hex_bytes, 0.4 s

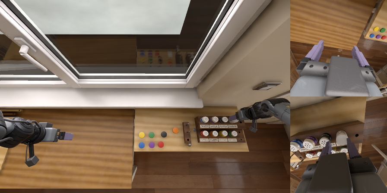R 603 842 171, 0 100 1, 100 0 0, 52. L -387 600 39, 0 100 0, 100 0 0, 94. Base. Head 0 69. Camera 986, 0 93 36, 100 0 0

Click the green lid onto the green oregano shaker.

73430878D80080080065F800800800800800800000800800800800800
